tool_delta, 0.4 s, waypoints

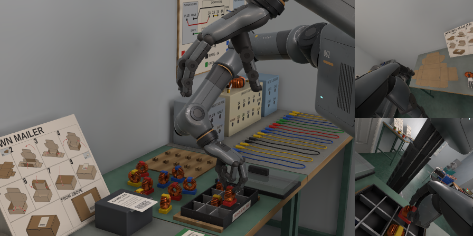R 161 592 1434, 7 100 -4, 87 -8 -49, 15, tips 17 31 123, 25 62 124, 6 62 124, -13 42 57. L 73 184 871, 0 100 0, 99 0 14, 96, tips 17 13 122, 29 -106 123, 6 -107 125, -18 -107 121. Base. Camera 687, 0 27 96, 100 -1 0

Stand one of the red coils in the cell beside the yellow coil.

R502499517499499499485t503523491i499488497m500489495r500499500 L500500500 B500500500
